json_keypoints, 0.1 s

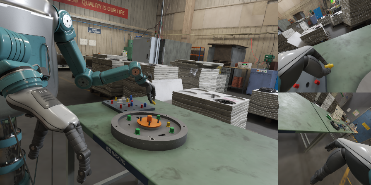R 473 -206 137, 0 0 -100, 100 0 0, 96, tips 15 -12 123, 21 106 124, 4 106 125. L 446 558 76, 29 -7 -96, -22 -98 0, 3, tips 15 -34 124, 16 -61 125, 7 -44 67. Base. Camera 693 -434 342, -31 93 -21, 94 34 9
{"right": {"points": [473.3, -206.3, 257.0, 415.3, -206.3, 137.0, 531.3, -206.3, 137.0], "thumb": [15.0, -12.0, 123.1], "index": [21.2, 105.6, 124.3], "middle": [4.0, 106.3, 125.3]}, "left": {"points": [411.7, 565.9, 191.2, 443.6, 546.4, 76.5, 448.7, 569.0, 76.4], "thumb": [15.5, -34.0, 123.6], "index": [15.6, -60.5, 124.6], "middle": [6.7, -43.7, 66.6]}, "base": [0.0, 0.0, 0.000]}

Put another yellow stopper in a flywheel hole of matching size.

{"right": {"points": [473.6, -206.2, 257.2, 415.5, -206.3, 137.2, 531.5, -206.2, 137.2]}, "left": {"points": [418.6, 569.5, 200.5, 434.1, 555.2, 82.0, 438.8, 574.6, 81.9], "thumb": [16.1, -35.8, 123.4], "index": [15.8, -57.9, 123.9], "middle": [6.6, -43.8, 66.6]}, "base": [-0.1, 0.0, 0.000]}
